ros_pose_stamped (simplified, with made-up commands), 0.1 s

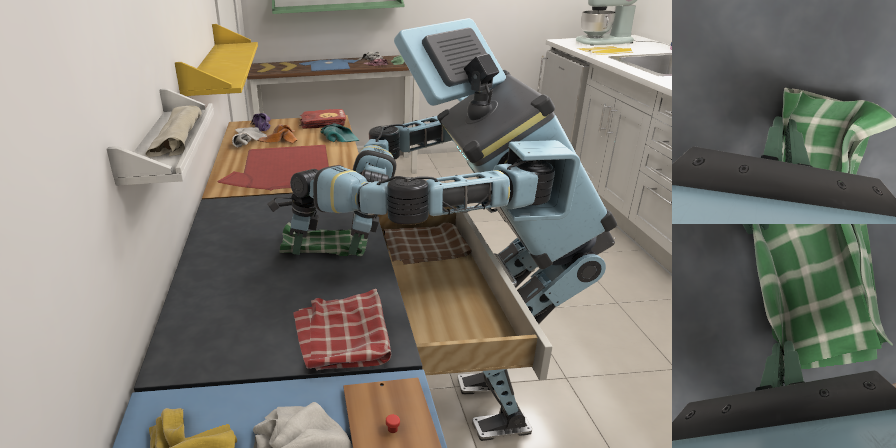R 525 148 818, 28 -6 -96, -15 -99 2, 4. L 683 122 817, 21 -3 -98, -14 -99 0, 6. Base. Camera 626 1480 1600, -4 -88 -46, -100 6 -4
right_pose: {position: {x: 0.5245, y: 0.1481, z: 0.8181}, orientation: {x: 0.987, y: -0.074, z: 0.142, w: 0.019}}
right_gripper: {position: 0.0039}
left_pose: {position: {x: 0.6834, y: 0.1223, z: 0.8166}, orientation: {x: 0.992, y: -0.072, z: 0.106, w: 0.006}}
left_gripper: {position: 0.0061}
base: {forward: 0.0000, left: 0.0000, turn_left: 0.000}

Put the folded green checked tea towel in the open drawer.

right_pose: {position: {x: 0.5245, y: 0.1451, z: 0.8192}, orientation: {x: 0.987, y: -0.074, z: 0.138, w: 0.021}}
right_gripper: {position: 0.0000}
left_pose: {position: {x: 0.6834, y: 0.1183, z: 0.8176}, orientation: {x: 0.992, y: -0.076, z: 0.102, w: 0.006}}
left_gripper: {position: 0.0053}
base: {forward: 0.0000, left: 0.0001, turn_left: 0.000}
